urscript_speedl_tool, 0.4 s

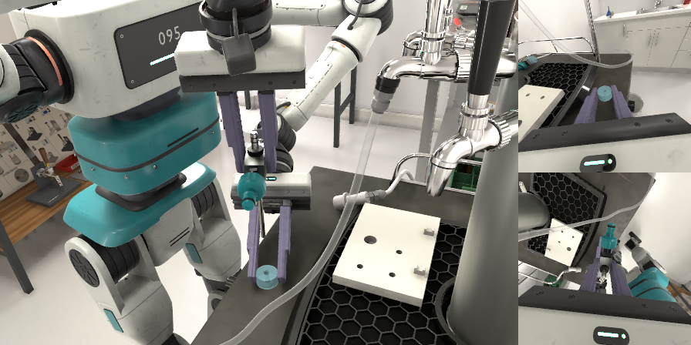R -25 291 486, 2 98 20, -100 0 10, 26. L -23 494 493, -9 42 -90, -99 0 10, 32. Base. Camera 1417, -4 54 84, 100 7 0

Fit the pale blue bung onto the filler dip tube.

speedl(in_tool([0.000, 0.000, 0.000, 0.00, 0.00, 0.00]), a=5) # right
rq_move(255) # right
speedl(in_tool([0.088, 0.001, -0.042, 0.00, -0.01, 0.00]), a=5) # left
rq_move(254) # left
set_base([0.000, 0.000, 0.000])
